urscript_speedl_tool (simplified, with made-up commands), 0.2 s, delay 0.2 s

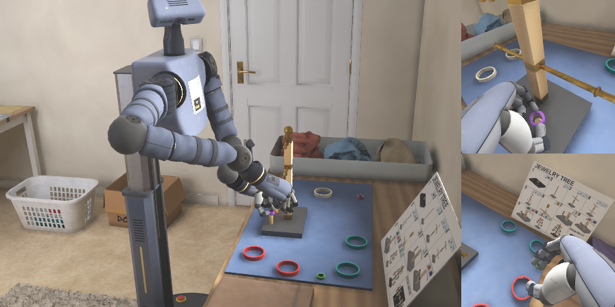R 117 672 1330, 4 96 29, 99 0 -14, 26, tips 15 26 124, 23 68 125, 6 67 125, -10 41 66, -22 39 59. L 113 827 1587, 34 88 -32, -69 1 -73, 11, tips 18 -28 107, 18 -64 108, 6 -44 65, -10 -42 58, -21 -41 52. Base. Camera 892, -1 35 94, 100 4 0

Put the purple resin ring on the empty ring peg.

right: speedl(in_tool([0.000, 0.000, 0.000, 0.00, 0.00, 0.00]), a=5)
right: rq_move(185)
right: set_thumb([0.000, 0.000, 0.000])
right: set_index([0.000, 0.000, 0.000])
right: set_middle([0.000, 0.000, 0.000])
right: set_ring([0.000, 0.000, 0.000])
right: set_little([0.000, 0.000, 0.000])
left: speedl(in_tool([0.003, 0.000, 0.003, 0.01, 0.01, 0.00]), a=5)
left: rq_move(234)
left: set_thumb([0.000, 0.000, 0.000])
left: set_index([-0.005, -0.008, 0.005])
left: set_middle([0.000, 0.006, 0.010])
left: set_ring([0.000, 0.005, 0.005])
left: set_little([-0.001, 0.004, 0.006])
set_base([0.000, 0.000, 0.00])
